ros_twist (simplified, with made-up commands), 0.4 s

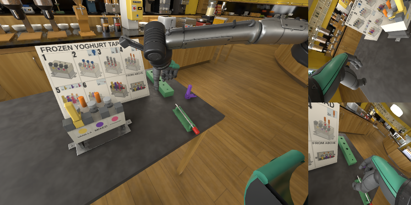R 517 -220 171, 11 -5 -99, 65 -75 11, 31, tips 15 15 125, 15 78 125, 6 44 74, -10 40 66, -22 39 60. L 394 367 216, 10 24 -97, -95 32 -2, 38, tips 15 -20 124, 24 -73 125, 6 -73 126, -10 -40 66, -21 -39 59. Base. Head -22 33. Camera 150 -33 426, 68 -31 -66, -36 -93 6

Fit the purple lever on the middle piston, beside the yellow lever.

right_twist: {linear: {x: 0.042, y: -0.160, z: -0.041}, angular: {x: 0.07, y: 0.07, z: -0.68}}
right_gripper: {position: 0.031}
right_thumb: {thumb_x: 0.000, thumb_y: 0.000, thumb_z: 0.000}
right_index: {index_x: 0.000, index_y: 0.000, index_z: 0.000}
right_middle: {middle_x: 0.000, middle_y: 0.000, middle_z: 0.000}
right_ring: {ring_x: 0.000, ring_y: 0.000, ring_z: 0.000}
right_little: {little_x: 0.000, little_y: 0.000, little_z: 0.000}
left_twist: {linear: {x: 0.000, y: 0.000, z: 0.000}, angular: {x: 0.00, y: 0.00, z: 0.00}}
left_gripper: {position: 0.038}
left_thumb: {thumb_x: 0.000, thumb_y: 0.000, thumb_z: 0.000}
left_index: {index_x: 0.000, index_y: 0.000, index_z: 0.000}
left_middle: {middle_x: 0.000, middle_y: 0.000, middle_z: 0.000}
left_ring: {ring_x: 0.000, ring_y: 0.000, ring_z: 0.000}
left_little: {little_x: 0.000, little_y: 0.000, little_z: 0.000}
cmd_vel: {linear: {x: 0.000, y: 0.000}, angular: {z: 0.000}}
head: {pan: 0.00, tilt: 0.00}
